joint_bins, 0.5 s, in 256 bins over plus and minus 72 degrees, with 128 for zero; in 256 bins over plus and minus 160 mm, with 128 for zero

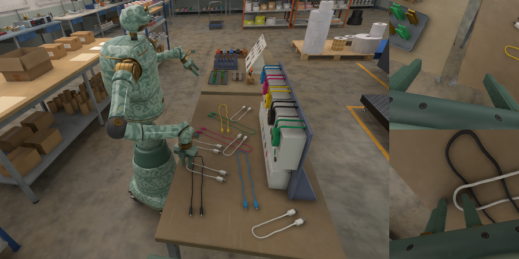R joints -2 70 -17 108 89 -90 -14, 318 -447 876, -2 -1 -100, 91 -42 -1, 27. L joints -31 52 30 140 68 -82 49, 364 404 1037, 66 1 -75, 1 -100 0, 110. Torso joints 411. Base. Camera 425 -1254 1674, -6 81 -58, 100 3 -5

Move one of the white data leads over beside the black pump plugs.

128 127 127 127 127 128 127 63 128 128 128 128 128 128 128 255 128 128 128 128
